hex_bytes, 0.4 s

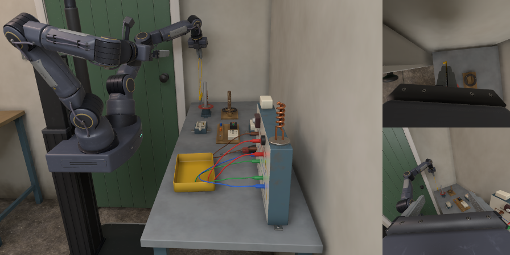R -145 139 1112, 42 13 90, 89 12 -44, 110. L 39 298 1998, 11 92 38, 96 0 -29, 2. Base. Camera 625, -2 36 93, 100 5 0

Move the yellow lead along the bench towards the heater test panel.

7FF8007FC80080080000084976855E81082D7C0FF6800800800
